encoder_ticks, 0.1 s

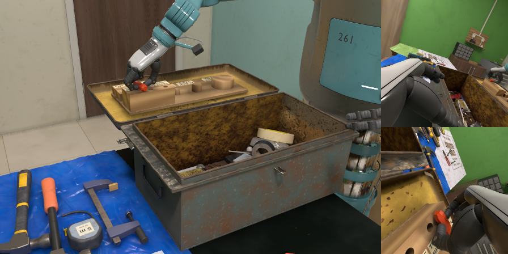R joints 82 57 -83 100 42 -72 44, 574 -362 947, -1 -33 -94, 100 -1 0, 6, tips 18 31 107, 18 60 109, 6 43 67. L joints -9 27 13 134 81 -57 28, 377 159 1004, 1 -92 -39, -99 4 -12, 96, tips 15 12 123, 21 -106 124, 4 -106 125. Torso joints 308. Base. Camera 1090 452 1321, -58 -68 -45, -77 64 2
2980,2695,1107,3184,2520,1228,2553,6,18,31,107,18,60,109,6,43,67,1950,2355,2195,3574,2974,1394,2364,96,15,12,123,21,-106,124,4,-106,125,308,0,0,2048

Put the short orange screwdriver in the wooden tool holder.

2982,2696,1108,3185,2523,1226,2552,0,18,39,103,20,50,104,6,43,65,1950,2356,2195,3574,2974,1394,2365,96,15,12,123,21,-106,124,4,-106,125,308,0,0,2048
